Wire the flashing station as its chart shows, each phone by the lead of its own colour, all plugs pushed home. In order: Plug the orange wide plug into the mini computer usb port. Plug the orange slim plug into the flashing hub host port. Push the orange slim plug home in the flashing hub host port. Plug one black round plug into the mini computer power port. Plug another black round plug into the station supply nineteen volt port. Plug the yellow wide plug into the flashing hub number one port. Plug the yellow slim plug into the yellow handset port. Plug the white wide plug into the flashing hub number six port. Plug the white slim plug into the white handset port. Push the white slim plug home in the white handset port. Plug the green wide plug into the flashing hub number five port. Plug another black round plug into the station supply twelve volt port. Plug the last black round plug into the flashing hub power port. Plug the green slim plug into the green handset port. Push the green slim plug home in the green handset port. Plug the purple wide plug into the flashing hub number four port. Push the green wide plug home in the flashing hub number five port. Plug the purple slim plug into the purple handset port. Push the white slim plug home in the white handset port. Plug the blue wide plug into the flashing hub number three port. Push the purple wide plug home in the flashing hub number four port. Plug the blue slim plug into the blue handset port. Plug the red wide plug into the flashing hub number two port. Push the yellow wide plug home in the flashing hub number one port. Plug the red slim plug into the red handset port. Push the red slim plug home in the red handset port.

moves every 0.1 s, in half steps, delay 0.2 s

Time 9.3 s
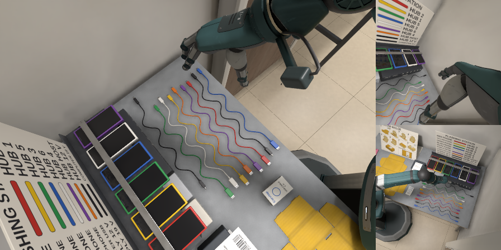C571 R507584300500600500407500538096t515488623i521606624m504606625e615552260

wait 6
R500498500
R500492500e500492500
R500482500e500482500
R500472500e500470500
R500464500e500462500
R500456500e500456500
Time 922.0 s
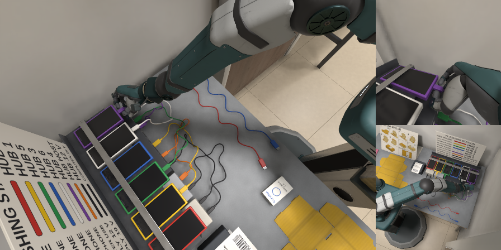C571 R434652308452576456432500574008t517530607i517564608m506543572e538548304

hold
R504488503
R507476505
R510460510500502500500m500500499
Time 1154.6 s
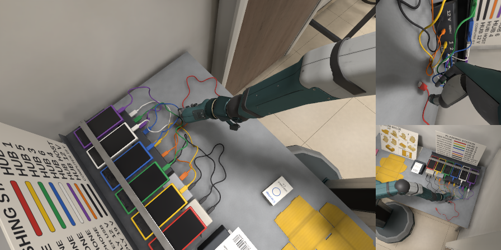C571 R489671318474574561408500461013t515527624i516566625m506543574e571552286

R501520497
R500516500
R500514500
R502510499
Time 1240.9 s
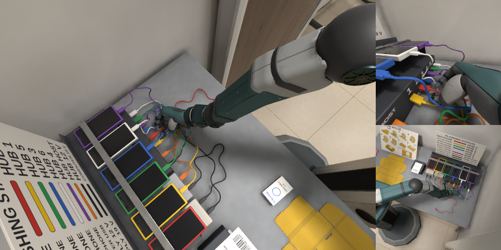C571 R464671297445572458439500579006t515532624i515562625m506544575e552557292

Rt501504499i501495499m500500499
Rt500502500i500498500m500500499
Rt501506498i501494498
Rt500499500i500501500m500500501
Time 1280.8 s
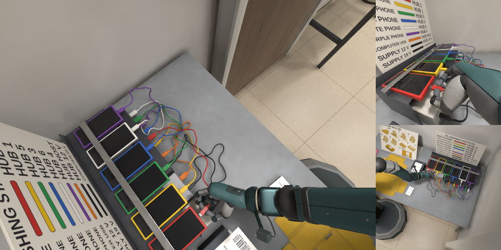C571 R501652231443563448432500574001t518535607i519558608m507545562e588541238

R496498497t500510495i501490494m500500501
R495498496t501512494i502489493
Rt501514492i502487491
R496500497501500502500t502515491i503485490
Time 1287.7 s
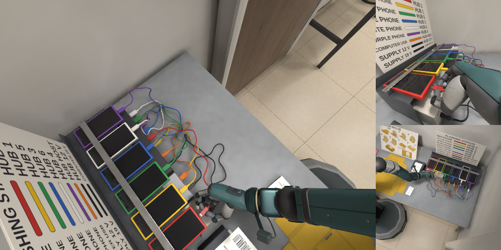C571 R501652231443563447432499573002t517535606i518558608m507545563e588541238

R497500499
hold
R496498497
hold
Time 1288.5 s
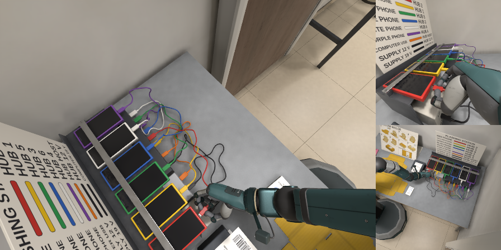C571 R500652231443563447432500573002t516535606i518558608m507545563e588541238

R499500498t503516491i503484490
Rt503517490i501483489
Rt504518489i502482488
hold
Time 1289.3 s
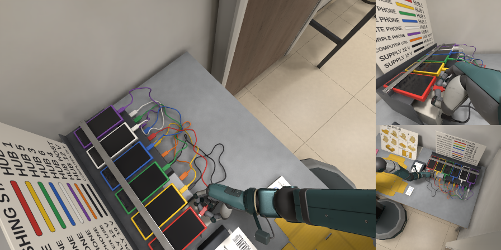C571 R500652230443563447432500573001t516535606i519558609m507545563e588541238

hold
R500500500
R502498499
hold
R501498497t504515491i503485490
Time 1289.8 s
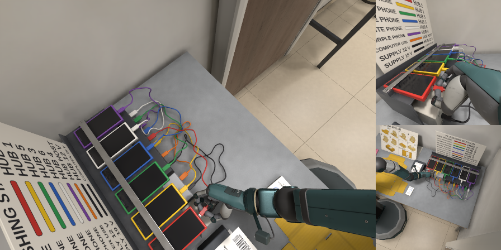C571 R500652230443563447432500573001t516535606i519558609m507545563e588541238

hold
R501498497t504517490i503483489
Rt504519489i504482488
hold
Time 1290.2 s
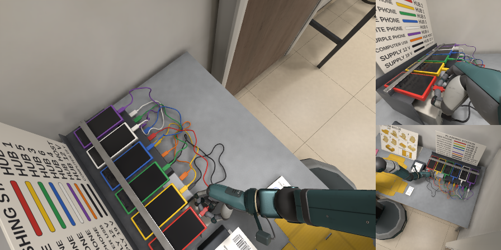C571 R501652230443563447432500573001t516535606i518558609m507545563e588541238

hold
hold
hold
hold
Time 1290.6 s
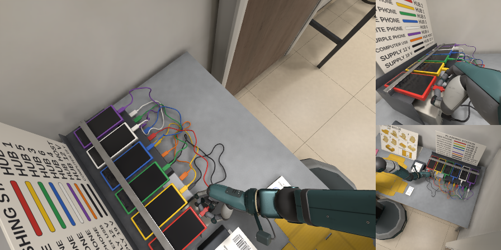C571 R501652230443563447432500573001t517535606i519558608m507545563e588541237

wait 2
R500500500
R504500503
R503500505
R504500507t503515491i503485490
Rt502511494i502489493m500500499
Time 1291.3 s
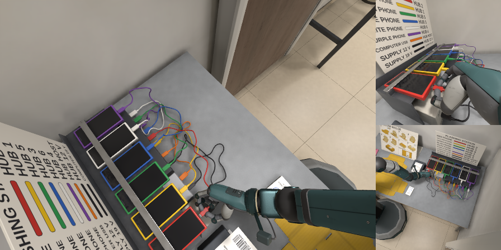C571 R501652230443563447432500573001t517535606i518558609m507545563e588541238

R499500503t502508496i502491495
hold
R500500500
hold
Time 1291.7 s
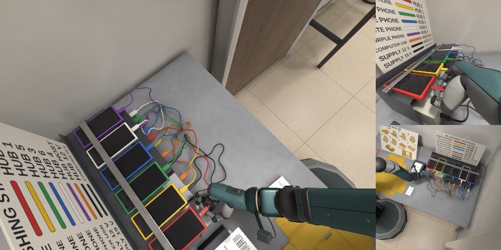C571 R501652231443563447432499573001t517535606i518558608m507545562e588541238

hold
hold
hold
hold
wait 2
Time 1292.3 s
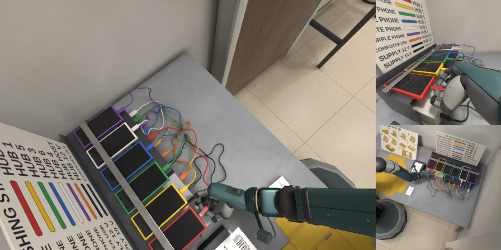C571 R501652231443563447432499573001t517535606i520558608m507545562e588541238

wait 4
R498500501
R498502501
R498502501
hold
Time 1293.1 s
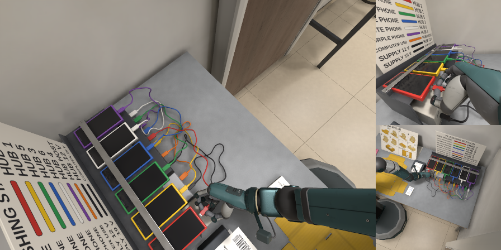C571 R501652231443563448432499573001t517535606i520558608m507545562e588541238

hold
R500500500
hold
hold
hold
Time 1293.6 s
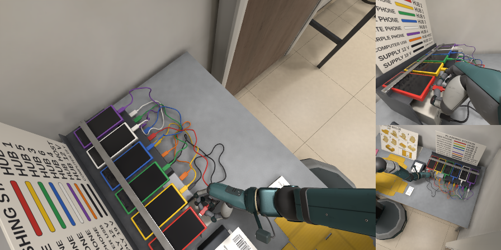C571 R501652231443563448432499573001t517535606i520558608m507545562e588541238

hold
hold
R497500499
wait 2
R496498497t502510495i500491494m500500501
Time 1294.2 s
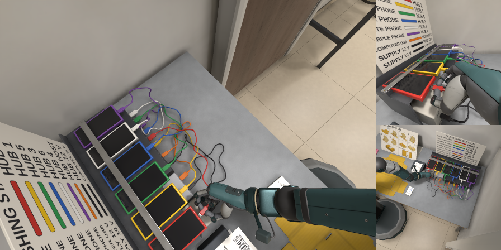C571 R501652231443563447432499573001t517535606i520558608m507545562e588541238

Rt502512494i501489493
R496500497t503514493i502487492
Rt503516491i503486491
R496500497t503517490i503484489
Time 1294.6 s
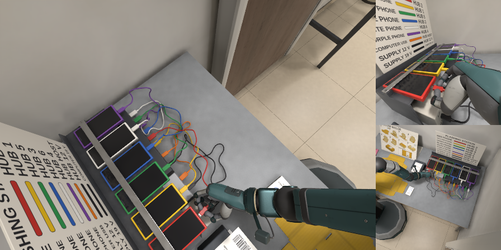C571 R500652231443563447432500573001t517535606i518558608m507545562e588542238

Rt504519489i504482488
hold
hold
hold
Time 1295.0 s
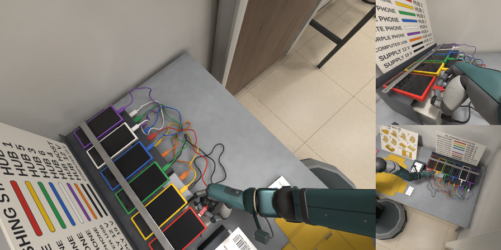C571 R500652231443563447432500573001t517535606i519558608m507545563e588542238

hold
hold
hold
hold
R495500496
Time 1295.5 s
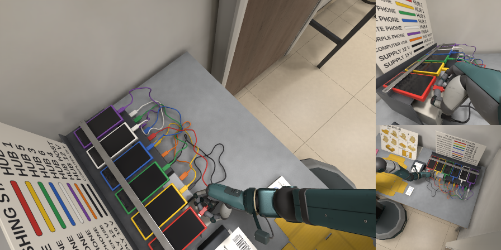C571 R500652231443563447432500573001t517535606i519558608m507545563e588542238

R495500496502498499500
R496498493
hold
R494498494
hold
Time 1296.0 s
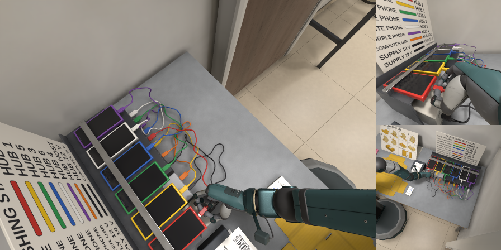C571 R500652230443563447432500573001t517535606i518558608m507545563e588542238

R494498494
hold
hold
hold
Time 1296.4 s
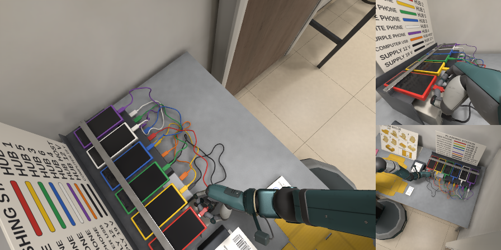C571 R500652230443563447432500573001t517535606i518558608m507545563e588542237

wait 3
R494496494
R494494494
R493494495
R493494495
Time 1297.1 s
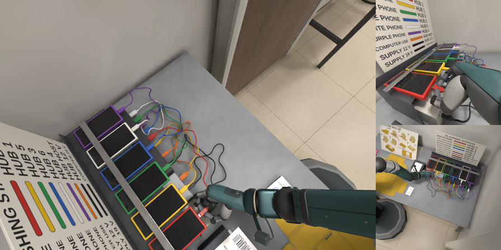C571 R500652230443563447432500573001t517535606i518558608m507545563e588542237

R493494495
hold
hold
hold
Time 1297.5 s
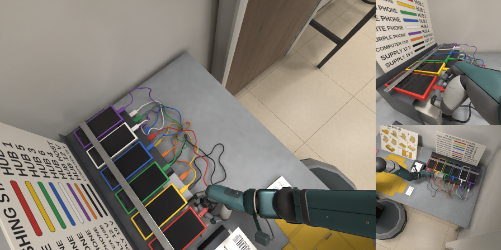C571 R500652230444563447431500573001t517535606i518558608m507545563e588541237

hold
hold
hold
hold
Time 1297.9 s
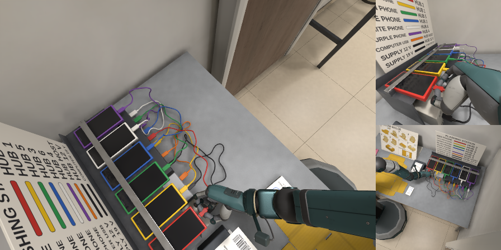C571 R500651230444563447431500573001t517535606i518558608m507545563e588541237

R494496494t503520487i504481487
R492496493
R491498491
R491498491501498502500
R492498489
R491498487
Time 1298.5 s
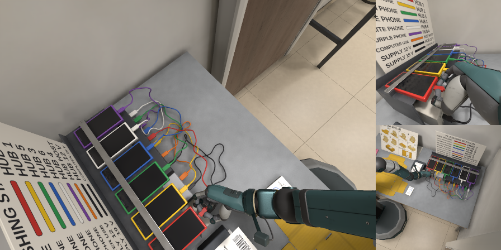C571 R500651230444563447431500573001t516536606i519558608m507545563e588541237

hold
hold
hold
hold
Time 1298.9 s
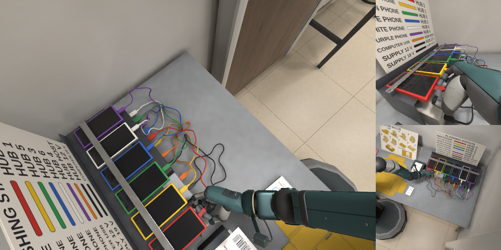C571 R499651229444563447431499572001t515536605i519559609m507545563e588541237

hold
Rt506519489i504479486
hold
hold
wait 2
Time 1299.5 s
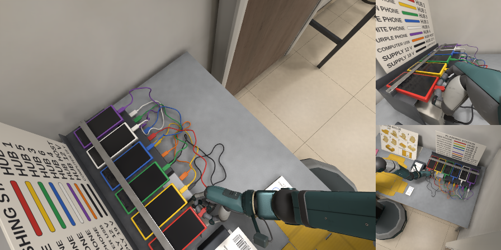C571 R499651229444563447431499572001t515536605i519559609m507545563e588541237

R495500491
hold
R496500489
hold
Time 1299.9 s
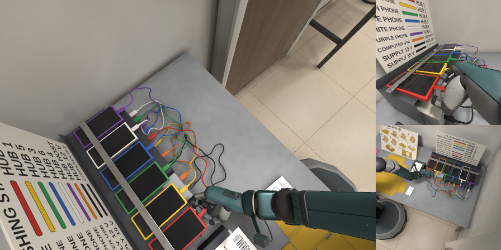C571 R499651229444563447431499572001t516536605i518559609m507545563e588541237

hold
hold
hold
R494500489
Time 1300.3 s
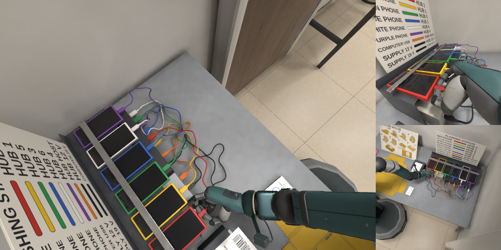C571 R499651229444563446431500572001t516536606i518559609m507545563e588541237

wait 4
R493500488
R493500488500498500500
hold
R493500488
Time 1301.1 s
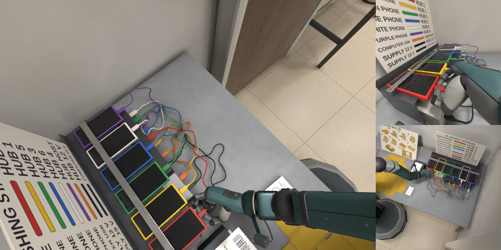C571 R499651229444563446431500572001t516536606i518559609m507545563e588541237

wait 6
R495500491t503516491i504482489
R496500493t503513493i503485491
R498500496t503511494i503486492
R500500500502500499500t502510495i502488493
Rt502509496i502489494
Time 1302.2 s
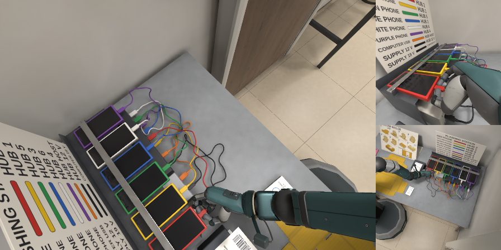C571 R499651228444563446431500572001t516536605i518559608m507545563e588541236

Rt502508496
Ri502490495
Rt502507497
Rt501505498i501493497
